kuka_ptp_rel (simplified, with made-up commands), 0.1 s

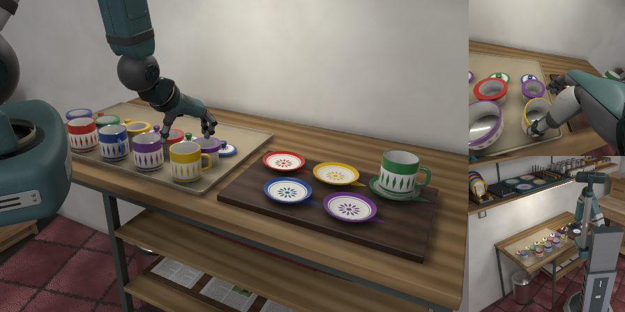R joints -29 27 145 -34 35, 408 232 122, -2 38 -92, 100 4 0, 88, tips 15 -4 124, 21 98 125, 4 98 125. Torso joints 734. Base. Camera 162 -597 484, 37 82 -44, 91 -41 0

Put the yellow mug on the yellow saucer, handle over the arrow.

PTP_REL {A1 -0.13, A2 1.51, A3 -0.35, A4 -1.15, A5 0.10}
